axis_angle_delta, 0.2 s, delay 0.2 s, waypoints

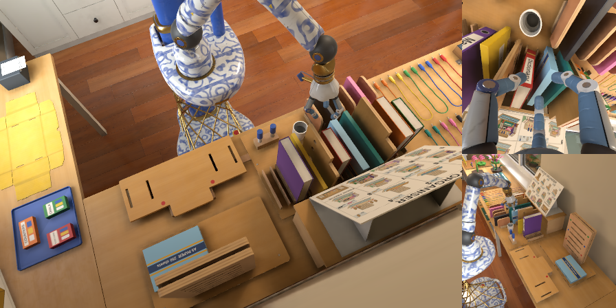R 500 316 223, 24 9 -97, 11 99 12, 48, tips 0 -32 147, 28 16 147, -27 16 147. Base. Camera 929 -125 1129, -42 9 -90, 39 92 -9

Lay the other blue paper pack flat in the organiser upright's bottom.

position: 2.1 5.2 -3.9; rotation: -0.65 -0.54 0.54 10.3; gripper: 4.8; thumb: 0.0 0.0 0.0; index: 0.0 0.0 0.0; middle: 0.0 0.0 0.0
base: 0.0 0.0 0.0
